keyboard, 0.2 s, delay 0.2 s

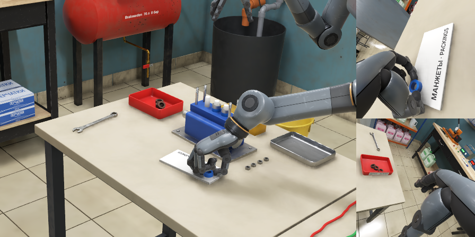R 207 525 1915, 0 100 0, -100 0 3, 96, tips 17 -13 122, 29 106 123, 6 107 125, -18 107 121. L 120 780 1314, 1 99 -14, 100 0 8, 10, tips 17 -27 107, 26 -64 108, 6 -44 71, -13 -40 63. Base. Camera 787, 2 43 90, 100 -5 0

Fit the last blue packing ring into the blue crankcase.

L> r7 w1 x2
